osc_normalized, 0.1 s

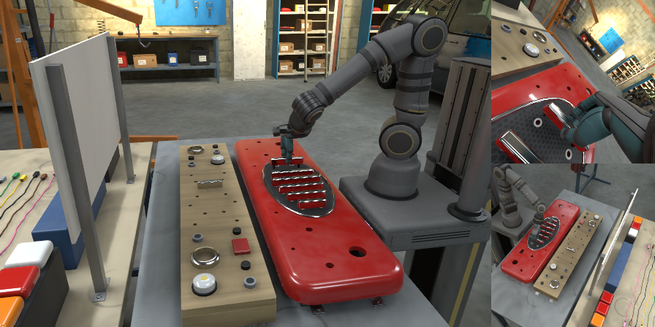R 344 -100 953, 0 -2 -100, 1 -100 2, 9, tips 13 27 104, 17 49 105, 4 50 105. Base. Camera 623 846 1374, -15 -90 -41, -99 16 0

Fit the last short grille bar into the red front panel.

[-0.004, 0.018, 0.004, 0.000, 0.000, 0.000, 1.00, 0.000, 0.000, 0.000, 0.000, 0.000, 0.000, 0.000, 0.000, 0.000, 0.000, 0.000, 0.000]
